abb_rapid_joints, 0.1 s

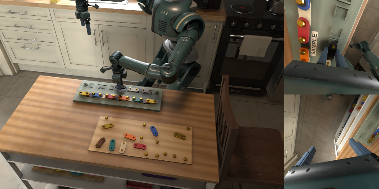R joints 112 33 -99 79 -73 97 -135, 525 -185 269, 0 0 -100, 0 100 0, 110. L joints 71 38 -79 97 -103 91 21, 462 163 45, -5 -1 -100, -59 -81 4, 25. Torso joints 384. Base. Camera 838 1180 1043, -32 -63 -71, -89 46 0
T_ROB_R: MoveAbsJ [111.7,33.2,-98.8,78.8,-72.9,96.7,-134.8], vmax, fine, tool0;
T_ROB_R: g_MoveTo 110.0;
T_ROB_L: MoveAbsJ [70.5,38.2,-79.2,96.6,-102.6,91.2,20.6], vmax, fine, tool0;
T_ROB_L: g_MoveTo 24.8;
Set_torso [384.0];
Set_base [0.0,0.0,0.0];

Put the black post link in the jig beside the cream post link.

T_ROB_L: MoveAbsJ [70.1,37.8,-79.5,95.9,-102.8,91.1,21.0], vmax, fine, tool0;
T_ROB_L: g_MoveTo 0.0;
Set_base [-0.2,0.0,0.0];
